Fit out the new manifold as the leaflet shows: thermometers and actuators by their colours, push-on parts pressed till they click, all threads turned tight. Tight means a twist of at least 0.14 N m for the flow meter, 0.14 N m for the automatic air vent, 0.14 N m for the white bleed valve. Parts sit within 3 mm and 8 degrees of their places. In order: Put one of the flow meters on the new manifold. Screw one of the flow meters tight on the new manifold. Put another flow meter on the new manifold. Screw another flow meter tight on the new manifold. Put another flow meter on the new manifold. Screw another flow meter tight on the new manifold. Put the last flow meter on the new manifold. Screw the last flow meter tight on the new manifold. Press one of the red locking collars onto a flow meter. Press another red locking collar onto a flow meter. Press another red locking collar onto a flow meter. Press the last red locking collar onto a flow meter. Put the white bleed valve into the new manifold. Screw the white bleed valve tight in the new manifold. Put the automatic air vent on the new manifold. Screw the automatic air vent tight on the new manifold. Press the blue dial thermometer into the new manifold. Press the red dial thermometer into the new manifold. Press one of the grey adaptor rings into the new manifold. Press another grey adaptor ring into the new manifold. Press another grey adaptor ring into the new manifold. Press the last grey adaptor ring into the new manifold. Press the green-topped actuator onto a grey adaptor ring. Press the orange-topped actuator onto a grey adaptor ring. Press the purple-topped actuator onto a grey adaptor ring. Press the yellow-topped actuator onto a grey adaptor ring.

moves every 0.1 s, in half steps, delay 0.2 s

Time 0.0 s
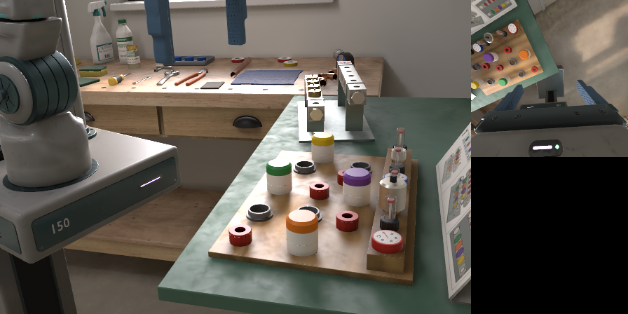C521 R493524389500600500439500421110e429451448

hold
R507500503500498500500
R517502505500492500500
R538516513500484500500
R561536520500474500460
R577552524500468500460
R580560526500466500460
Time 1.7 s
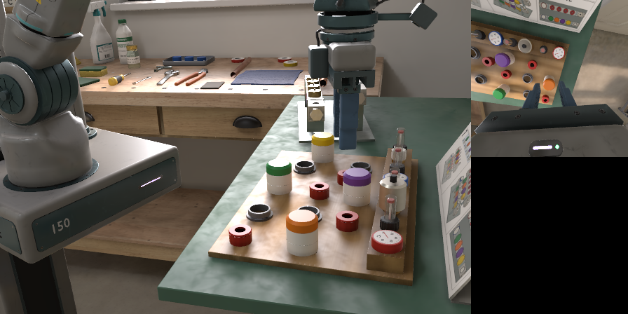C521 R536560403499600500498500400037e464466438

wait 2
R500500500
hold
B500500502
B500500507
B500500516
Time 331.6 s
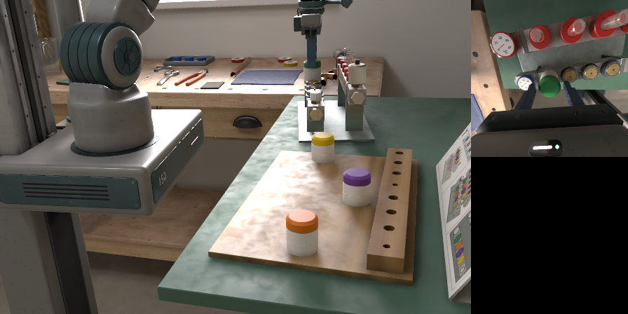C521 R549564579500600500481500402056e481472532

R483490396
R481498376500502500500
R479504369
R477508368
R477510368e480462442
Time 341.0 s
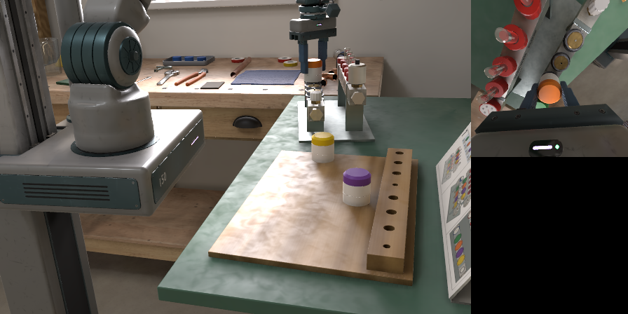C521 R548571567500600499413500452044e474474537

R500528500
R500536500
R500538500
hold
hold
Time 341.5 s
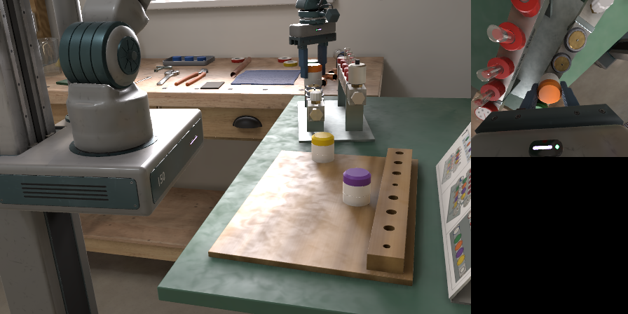C521 R548572567501600499413500451044e475475538

R500526500
R500516500
R500506500
R500498500
R500496500
hold
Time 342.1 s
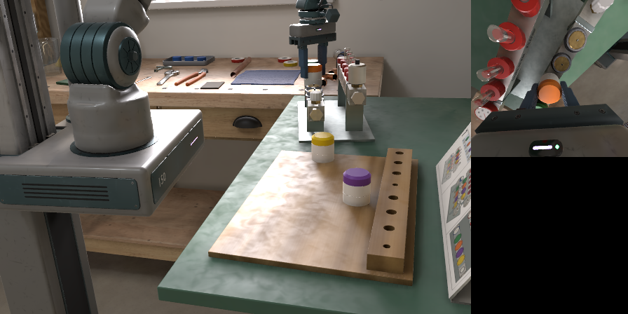C521 R548572567501600499413500451044e474474537

hold
hold
hold
R500496500500500500512
hold
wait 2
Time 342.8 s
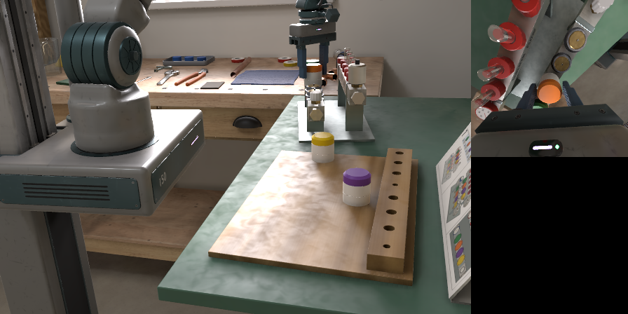C521 R548571567501600499413501451056e474474537

hold
hold
R500484500
R501464498
R500446496
R500442485
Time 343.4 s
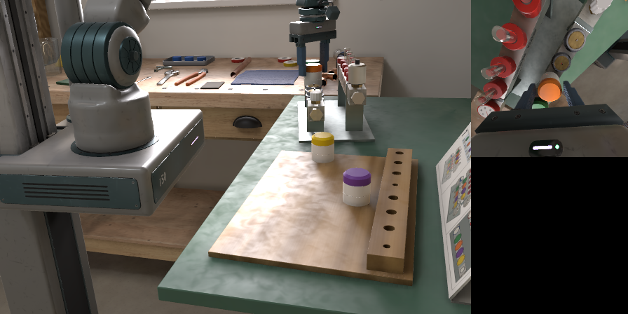C521 R548568567501600499413500451056e473472536

R500456452500496500500
R498476413500494500500e490462460
R498494381500492500500e494458450
R499504368500492500500e501460444
R501510363500490500500e507462440
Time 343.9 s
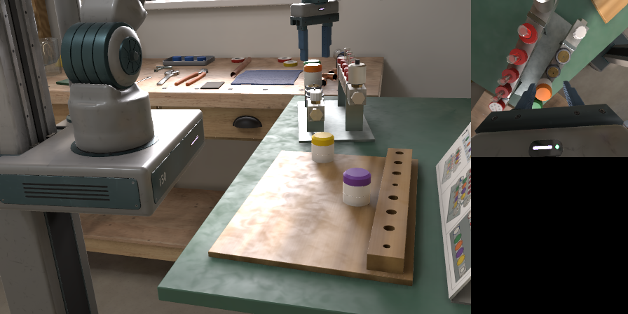C521 R548559551501600500414500448056e471463527

R499514362500490500500e510468444
R499516362500492500500
R499518362499492502500
R499520362499492502500
R499520362498490499500
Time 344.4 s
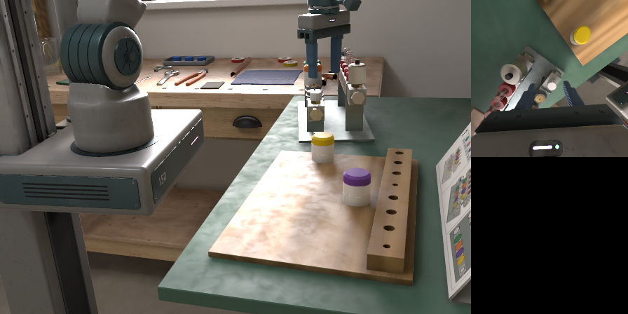C521 R548563515500600500419500442056e474455512

R498522364498490499500
R500524364500492500500
R500528364500492500500e540506458
R500528364498492499500
R498530366498492499500
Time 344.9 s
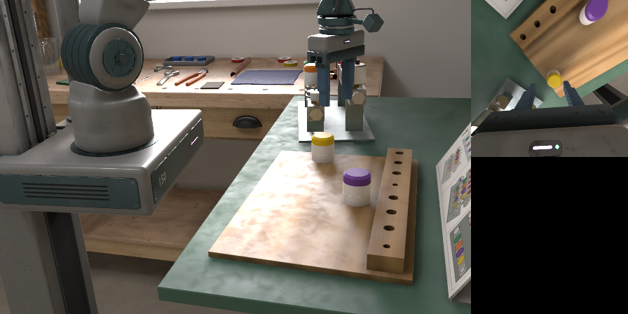C521 R548569479500600500424501435056e482454498

R499534366500492500500
R500538371500492500500
R502540387498492499500
R500536420498494499500
R499530454
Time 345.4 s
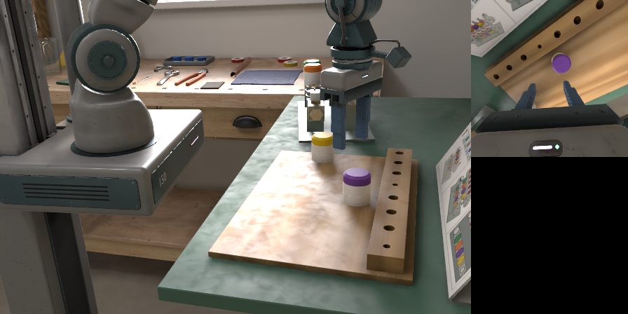C521 R547578446500600500429500430056e496458484

R500518483500498500500
R500506496
hold
hold
hold
hold
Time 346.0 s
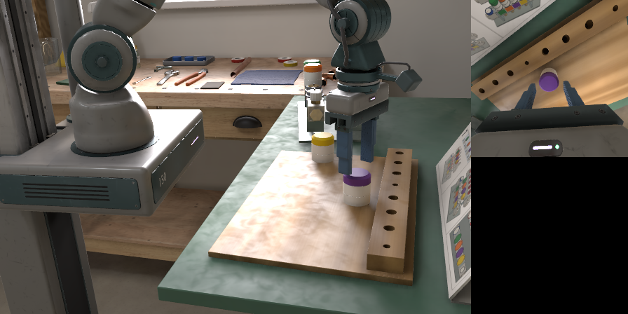C521 R547582440500600500430500428056e500461480

hold
R502510501
R502520501
R503536499
R501542498
R498538499
R500526500
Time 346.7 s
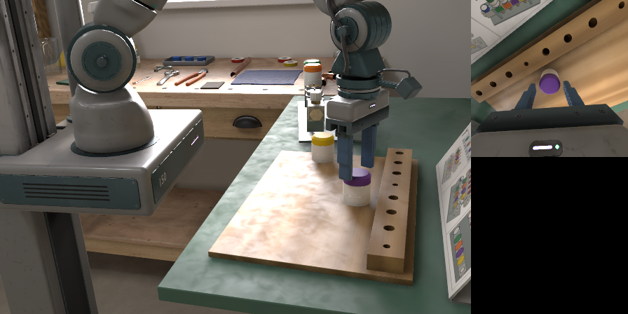C521 R548587440500600500430500428056e504464479

R500514500e509510504
hold
hold
hold
R500500500500500500460
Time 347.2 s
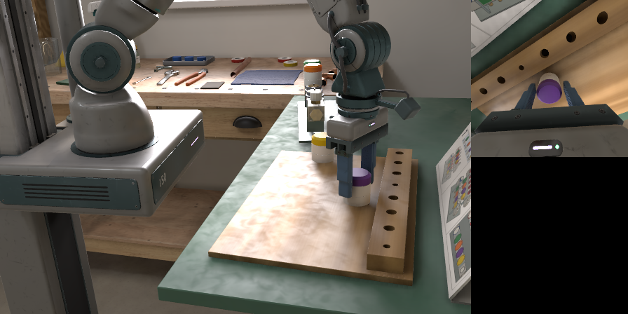C521 R548592440500600500430500428056e506466479

R500500500500500500460
R500500500500500500460
R500500500500500500490
R499498502500500500490
R499488508500500500490
R498476521500502500500
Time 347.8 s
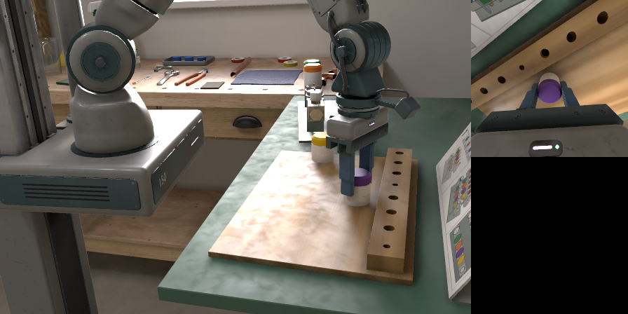C521 R548592440500600500430500428044e506466479

R500462549500506500500
R499452577500508500500
R500448601500508500500
R498448613500510500500
R498452618500512500500
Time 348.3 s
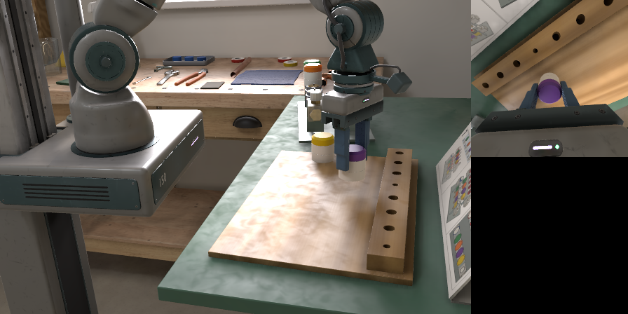C521 R548582455501600500427500432044e497460489

R498456620500512500500e446482560
R498458620499510502500e449488557
R499458620501510503500e450492549
R499460620502512501500e453494542
R499462620500512500500e458496541
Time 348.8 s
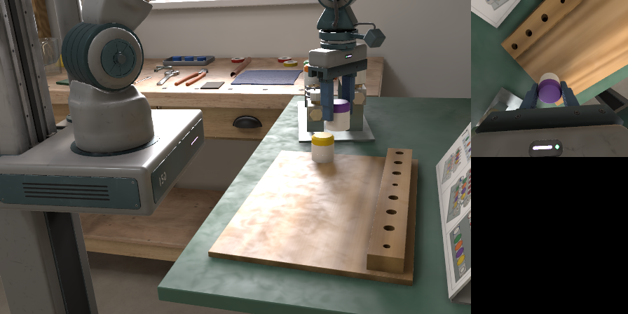C521 R547571486500600499420499440044e482455504

R499464622500512500500e462500541
R499466622500512500500e467506541
R499468620502512501500e472510543
R501470623502512501500
R500472625500512500500
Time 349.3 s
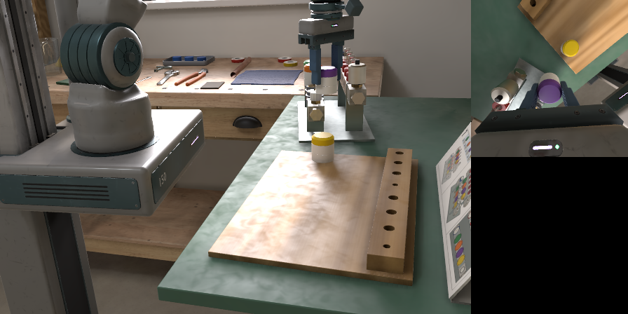C521 R547561518500600499414500449044e472456514

R499474622500510500500
R499480616501510498500
R500490603503510499500
R501502574500508500500
R500510543
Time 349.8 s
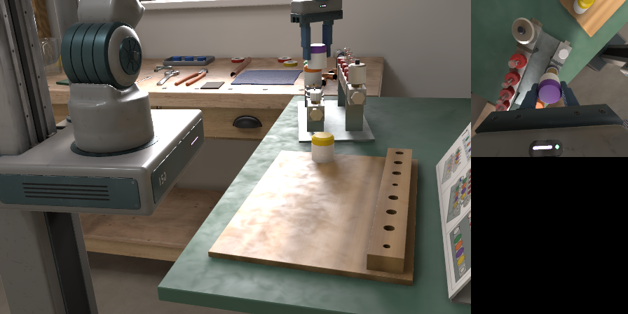C521 R547556549500600499409500458044e469462526

R500510517
hold
hold
R501498498
hold
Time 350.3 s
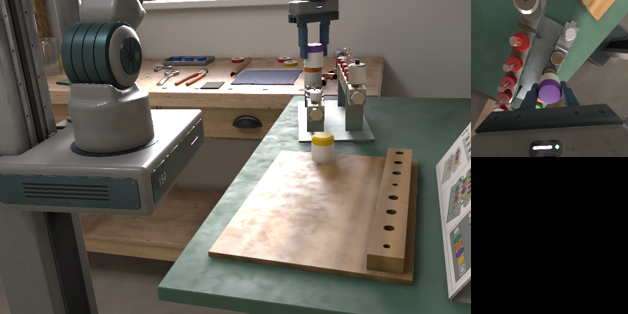C521 R547557554500600499409500459044e469464529

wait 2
R500516500
R500536500
R500552500502500501500e508520518
R501554498
R498546499
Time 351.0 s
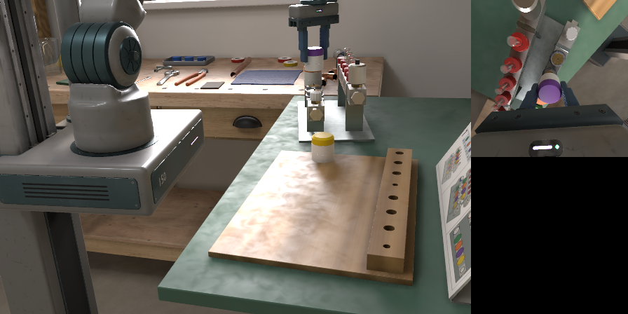C521 R547562554500600499409500459044e471467531

R500534500
R500528500
R500526500
R500528500
R500534500
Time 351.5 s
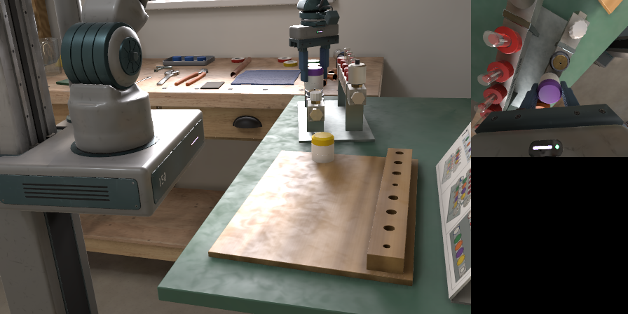C521 R547572554500600500409500459044e473470534

R502534501
hold
hold
R502526501
R502516501
R502506501
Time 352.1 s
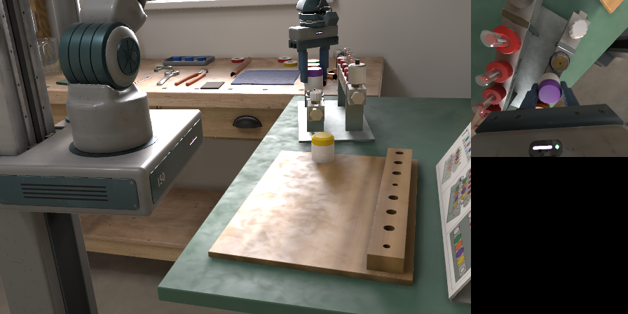C521 R546572554501600500409501459044e473470534

R502496501
hold
hold
hold
R503494499
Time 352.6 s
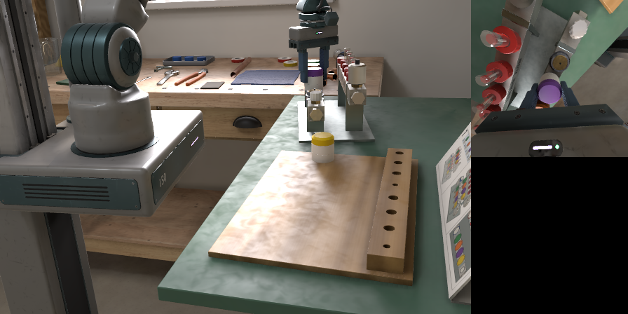C521 R546572554501600500409501459044e473469533

hold
hold
R503496499500500500512
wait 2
R498500499
hold
